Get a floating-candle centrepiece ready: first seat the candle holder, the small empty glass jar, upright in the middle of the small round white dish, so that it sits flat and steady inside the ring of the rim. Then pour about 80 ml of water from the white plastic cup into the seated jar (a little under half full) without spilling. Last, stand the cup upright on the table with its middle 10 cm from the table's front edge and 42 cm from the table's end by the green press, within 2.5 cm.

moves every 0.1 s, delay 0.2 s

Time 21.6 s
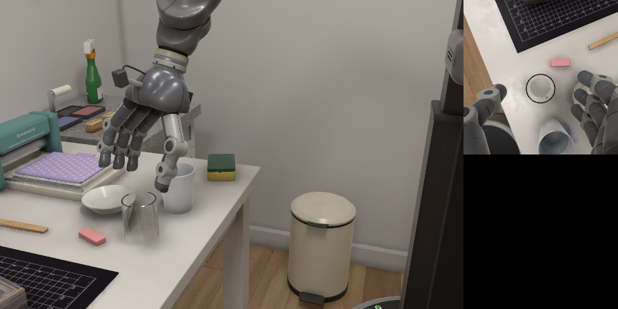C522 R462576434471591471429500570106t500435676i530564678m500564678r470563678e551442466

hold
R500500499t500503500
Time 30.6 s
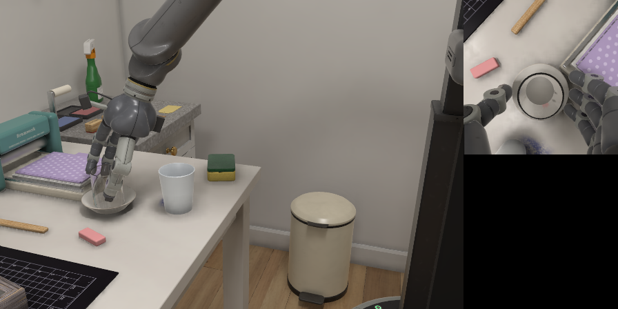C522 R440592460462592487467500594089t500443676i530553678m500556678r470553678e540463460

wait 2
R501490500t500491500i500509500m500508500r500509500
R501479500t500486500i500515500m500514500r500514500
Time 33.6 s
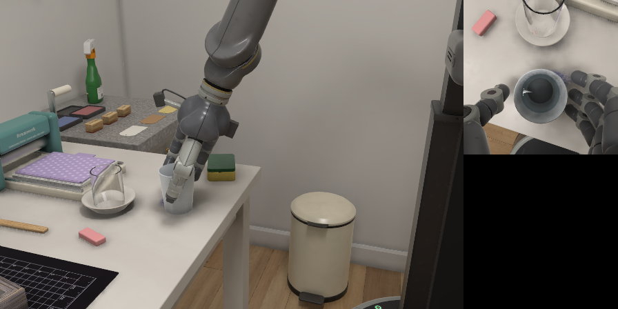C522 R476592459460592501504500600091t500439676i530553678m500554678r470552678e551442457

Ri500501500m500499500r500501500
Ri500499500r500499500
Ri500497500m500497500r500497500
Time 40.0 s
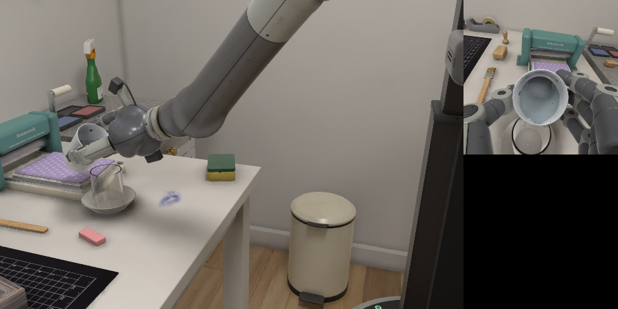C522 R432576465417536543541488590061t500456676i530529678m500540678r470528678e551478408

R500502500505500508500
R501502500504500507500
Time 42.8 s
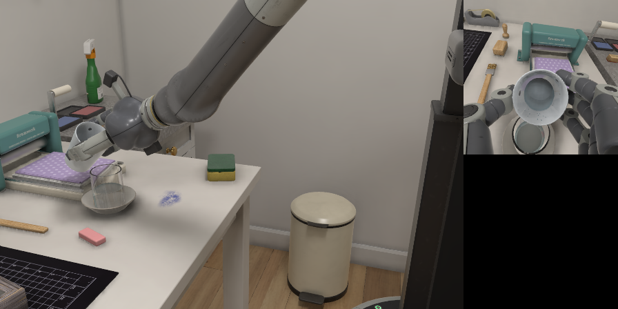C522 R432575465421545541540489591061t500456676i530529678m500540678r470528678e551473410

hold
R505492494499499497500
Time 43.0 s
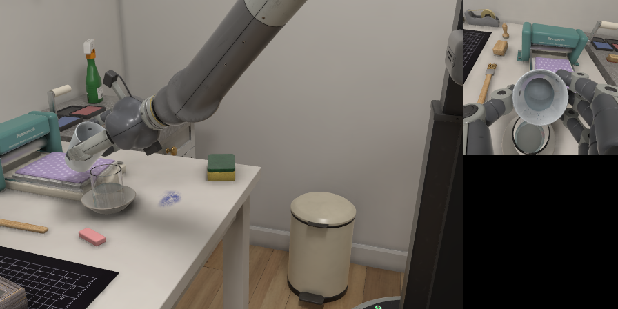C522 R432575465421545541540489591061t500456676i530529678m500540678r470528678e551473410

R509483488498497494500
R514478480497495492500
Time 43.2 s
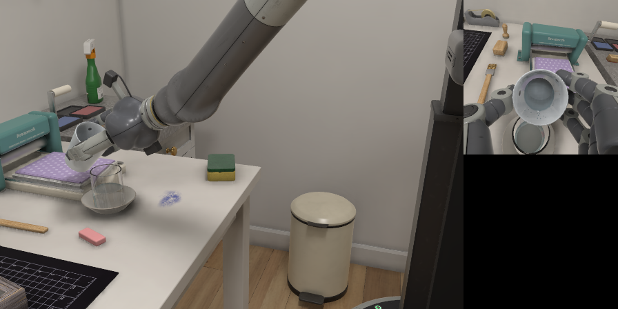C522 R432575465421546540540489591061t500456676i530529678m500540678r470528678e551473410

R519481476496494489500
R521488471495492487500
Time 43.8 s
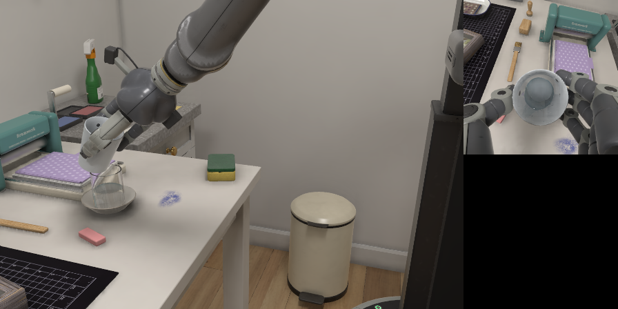C522 R444567448430568524523490597061t500456676i530529678m500540678r470528678e559450415

R524520466494491485500
R523525467494491485500
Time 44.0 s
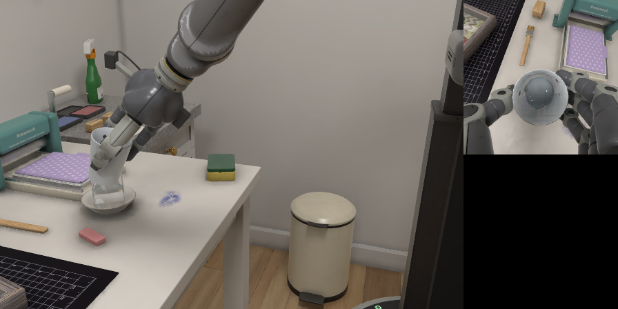C522 R449569442435574518517491598061t500456676i530529678m500540678r470528678e560446417

R521528469494492486500
R518530475495493488500
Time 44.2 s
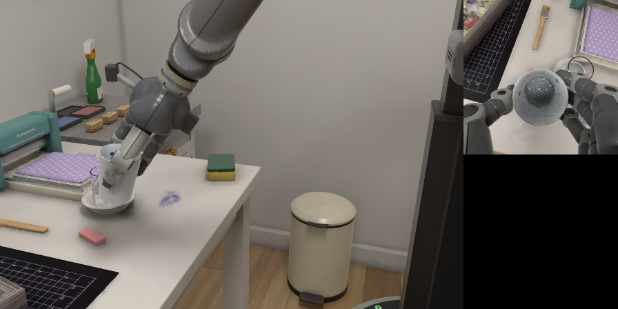C522 R456575432445583509508494600061t500456676i530529678m500540678r470528678e560444419

R513529481496494491500
R509524488498496494500
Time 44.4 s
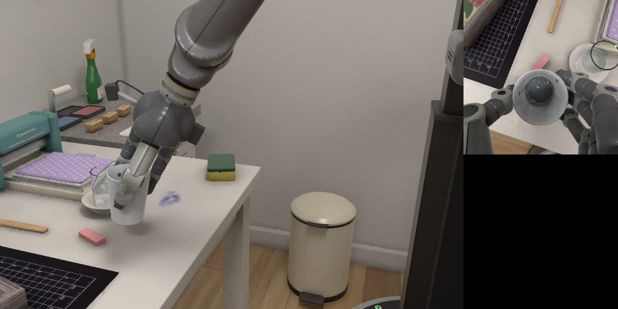C522 R460581426453588503502498600061t500456676i530529678m500540678r470528678e558445421

R505518493499498497500
R503512496499499498500
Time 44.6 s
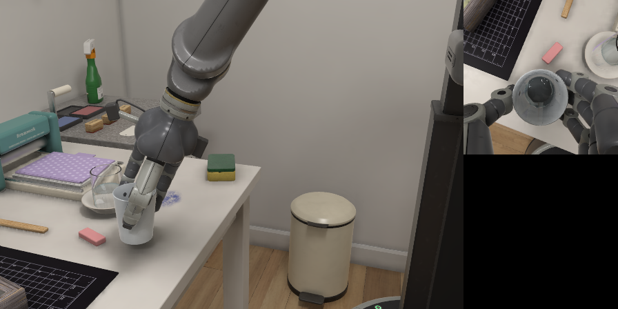C522 R463588422459591500498500600061t500456676i530529678m500540678r470528678e556448422

R500506500
R499502501
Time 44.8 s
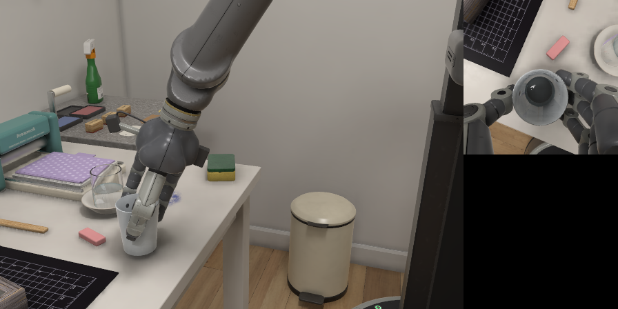C522 R464591421460592499497500600061t500456676i530529678m500540678r470528678e554451422

hold
hold
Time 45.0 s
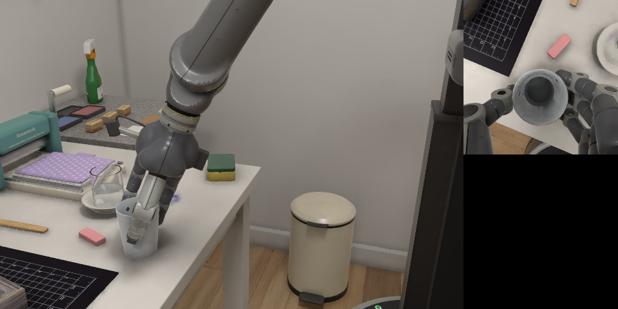C522 R464592421461592498497501600061t500456676i530529678m500540678r470528678e553452423

Ri500493498r500493498
Rt500507499i500496499m500496499r500497499
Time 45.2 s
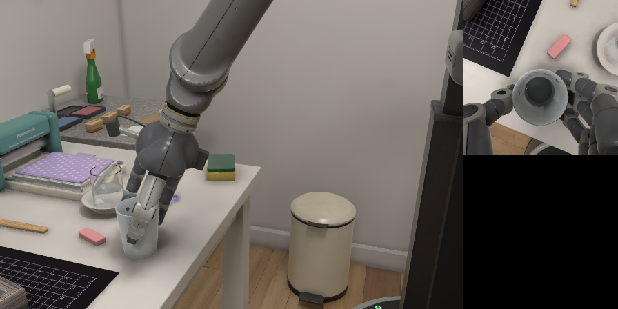C522 R464592421461592498497501600061t500456676i530529678m500540678r470528678e553452423

Rt500499500i500501500m500501500r500501500
Rt500498500i500502500m500502500r500502500
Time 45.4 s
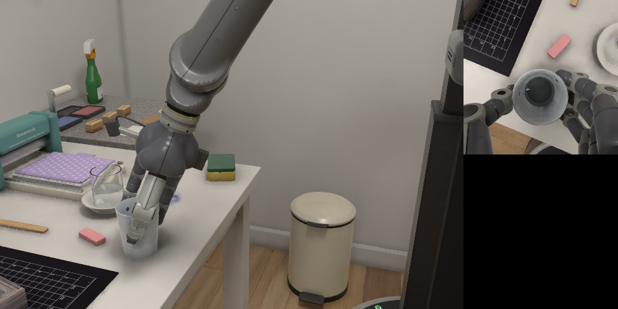C522 R464592421461592498497501600061t500456676i530529678m500540678r470528678e553452423

Rt500497500i500503500m500503500r500503500
Rt500497500i500504500m500504500r500504500
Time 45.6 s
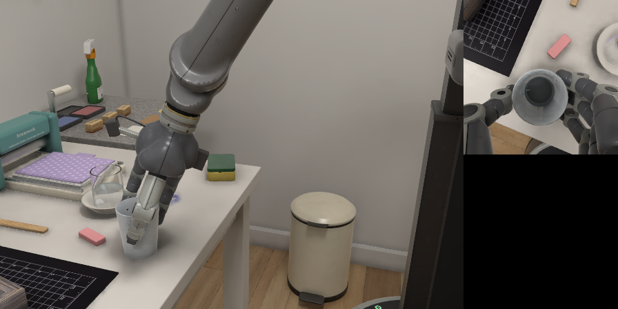C522 R464592421461592498497501600062t500455676i530530678m500541678r470529678e553452423

Rt500491500i500514500m500508500r500513500
Rt500484500i500523500m500516500r500524500
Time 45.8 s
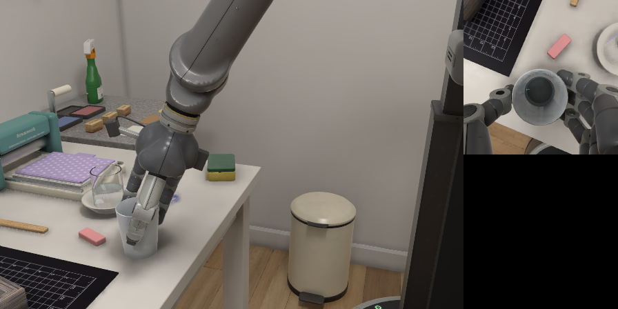C522 R464592421461592498497501600066t500453676i530532678m500542678r470531678e553452423

Rt500484500i500523500m500515500r500525500
Rt500491500m500509500
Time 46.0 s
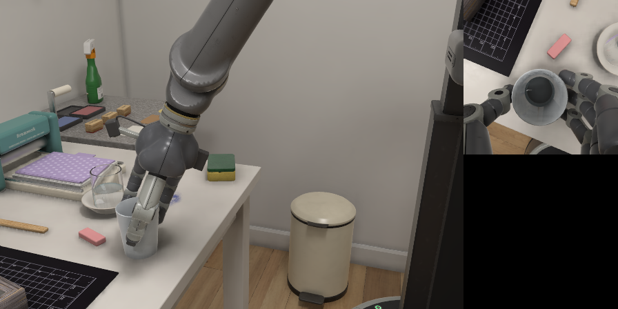C522 R464592421461592498497501600073t500450676i530538678m500547678r470537678e553452423

Rt500498500
hold
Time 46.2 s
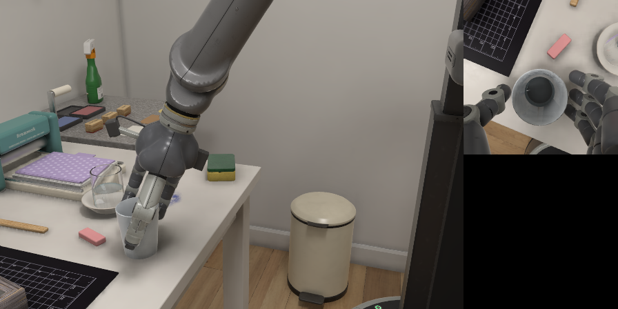C522 R464592421461592498497501600094t500440676i530554678m500557678r470554679e553452423

Rt500501500r500501500
R500494500i500501500
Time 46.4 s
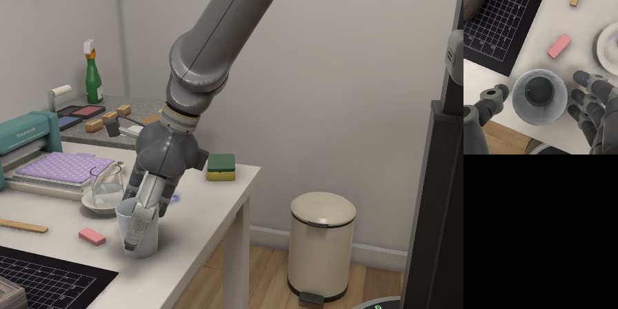C522 R464592421461592498497501600096t500439676i530557678m500558678r470558678e553452423

R501485500
R501474500
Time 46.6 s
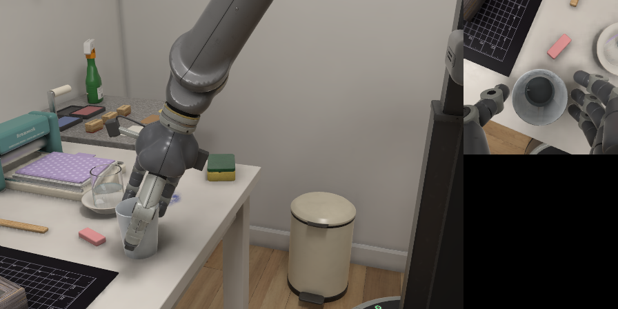C522 R464592421461592498497501600095t500439676i530558678m500558678r470559678e553452423

R501465500
R503460500
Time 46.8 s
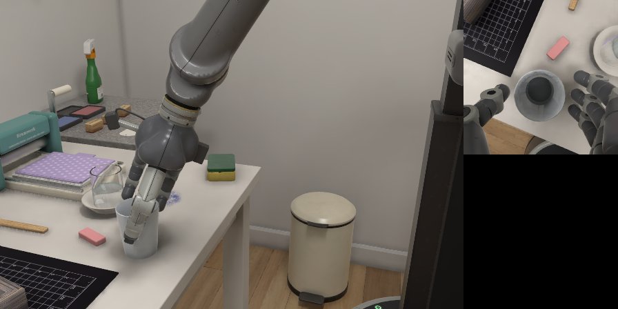C522 R464589421461592498497501600095t500440676i530558678m500558678r470559678e555450423

R506457501
R510456500
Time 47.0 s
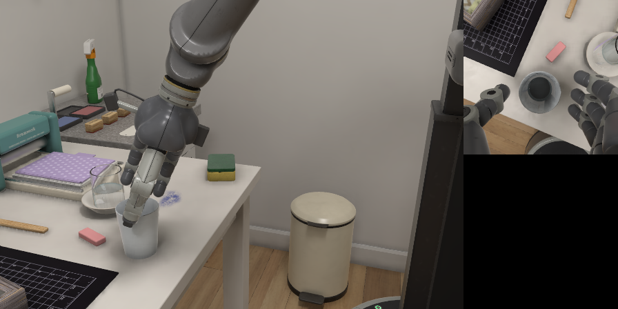C522 R464580421460592498497501600095t500440676i530558678m500558678r470559678e558445422

R512454500
R513457500
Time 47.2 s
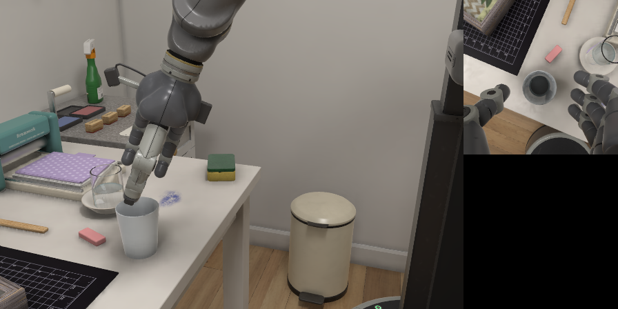C522 R466570421460592498497501600095t500440676i530558678m500558678r470559678e563439422

R513460501
R510468501e522484495
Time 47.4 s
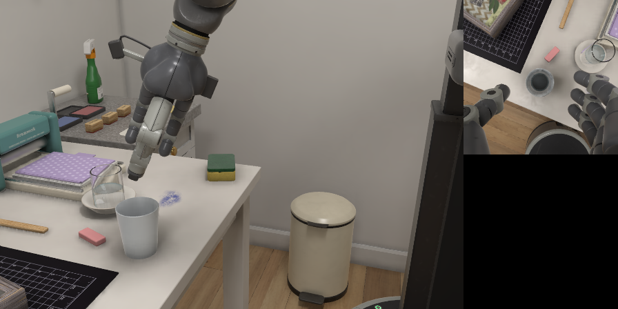C522 R468560421460592498497501600095t500440676i530558678m500558678r470559678e569433422

R507477500
R504487499
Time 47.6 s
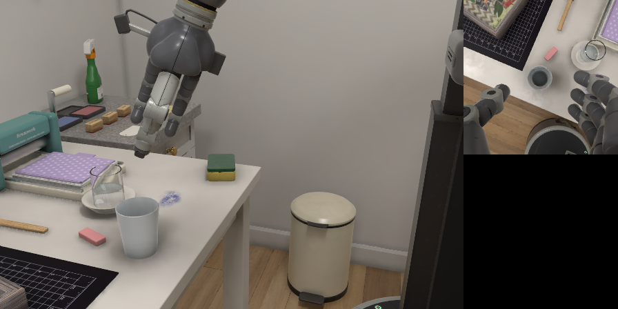C522 R471551422460592498497501600095t500440676i530558678m500558678r470559678e575427422

hold
hold
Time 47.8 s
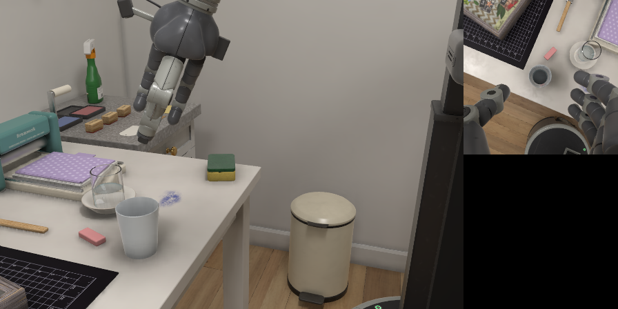C522 R472547421460592498497501600095t500440676i530558678m500558678r470559678e578425421

R500500500
hold
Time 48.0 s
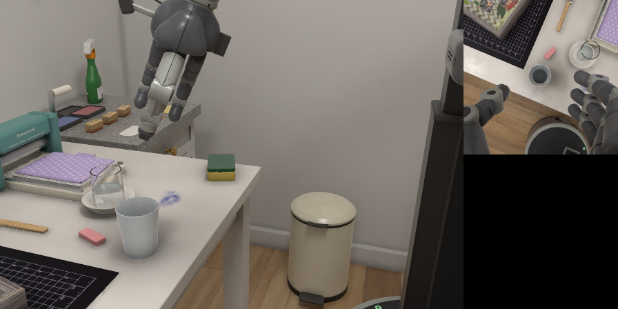C522 R473547422461592498497501600095t500440676i530558678m500558678r470559678e579424421

hold
hold
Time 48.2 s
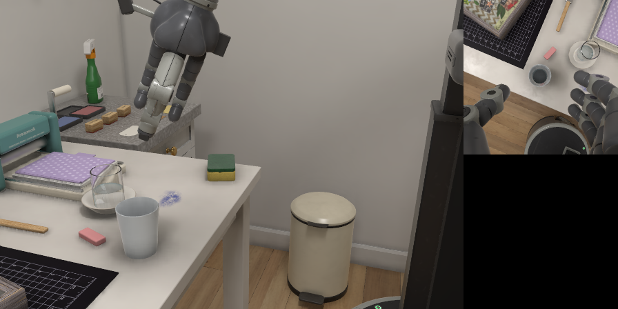C522 R473547421461592498497501600095t500440676i530558678m500558678r470559678e579424421

hold
hold
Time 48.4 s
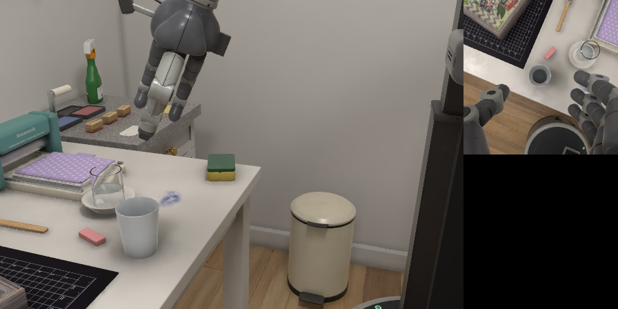C522 R473547422461592498497501600095t500440676i530558678m500558678r470559678e579424421

hold
hold
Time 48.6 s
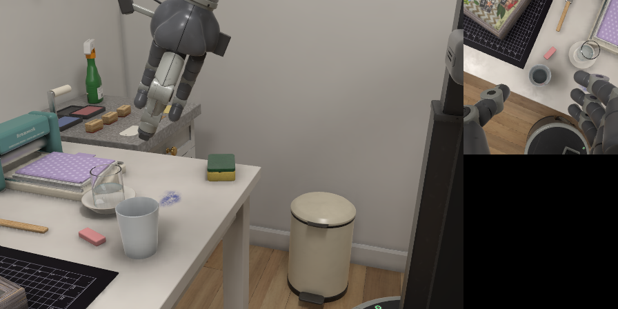C522 R473547422461592498497501600095t500440676i530558678m500558678r470559678e579424421

hold
hold
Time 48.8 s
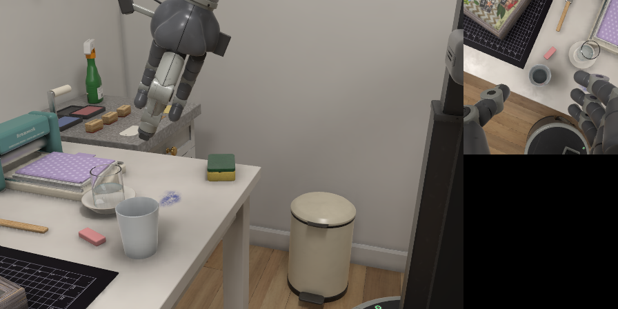C522 R473547422461592498497501600095t500440676i530558678m500558678r470559678e579424421

R500500500
hold
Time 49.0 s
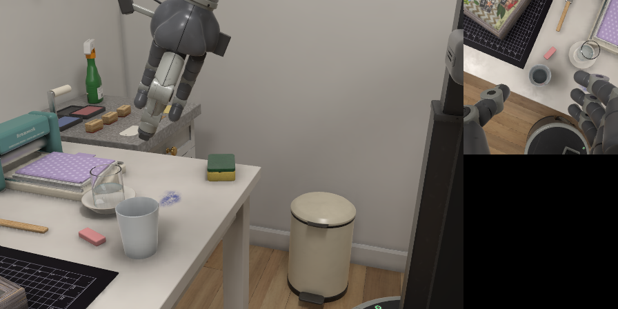C522 R473547422461592498497501600095t500440676i530558678m500558678r470559678e579424421

hold
hold
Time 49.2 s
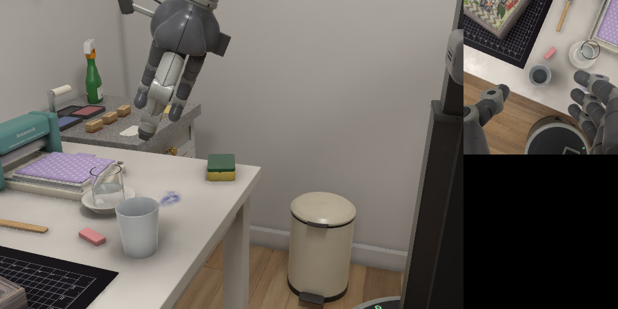C522 R473547422461592498497501600095t500440676i530558678m500558678r470559678e579424421

hold
hold
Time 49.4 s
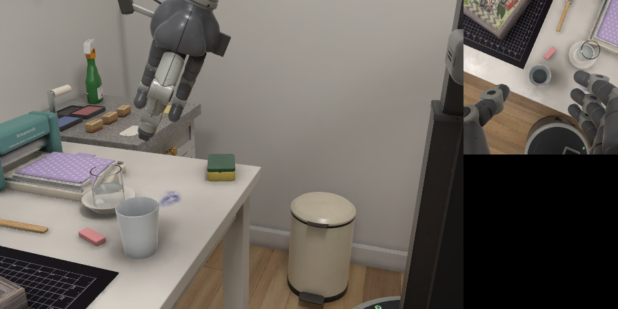C522 R473547422461592498497501600095t500440676i530558678m500558678r470559678e579424421

done
